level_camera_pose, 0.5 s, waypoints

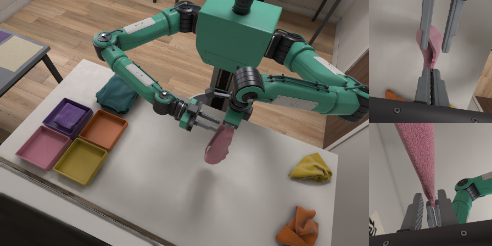R 140 683 391, 92 9 -38, 38 0 93, 23. L 180 647 373, -1 100 0, 40 0 91, 3. Base. Camera 1049, 3 86 50, 100 -4 0
R535671348592509462538500593023 L545662343499600500540500591003 B500500500

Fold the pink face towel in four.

R540671346592510462538500593014
